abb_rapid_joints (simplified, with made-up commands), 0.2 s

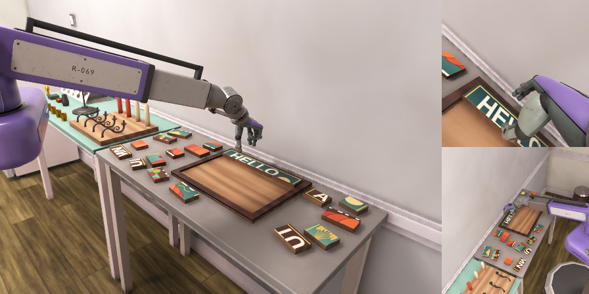R joints -10 73 158 17 -35 -27, 754 176 809, 6 1 -100, 89 44 6, 58, tips 15 11 122, 24 84 123, 6 84 123, -9 31 78, -18 32 70. Torso joints 692. Base. Camera 253 -755 1258, 36 84 -40, 92 -39 2
MoveAbsJ [-10.5,72.8,157.5,16.7,-34.7,-26.7], v10, fine, tool0;
g_MoveTo 58.4;
Set_thumb [15.0,10.6,122.0];
Set_index [23.9,84.1,123.1];
Set_middle [6.4,84.0,123.1];
Set_ring [-8.9,31.0,78.2];
Set_little [-18.4,32.2,70.3];
Set_torso [691.9];
Set_base [0.0,0.0,0.0];

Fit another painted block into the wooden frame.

MoveAbsJ [-16.8,72.8,152.0,13.4,-34.4,-21.3], v400, fine, tool0;
g_MoveTo 58.2;
Set_thumb [15.1,11.1,121.7];
Set_index [23.9,84.3,123.0];
Set_middle [6.4,83.8,123.1];
Set_ring [-9.2,30.9,77.8];
Set_little [-17.7,32.0,70.1];
Set_base [0.0,-0.2,0.0];
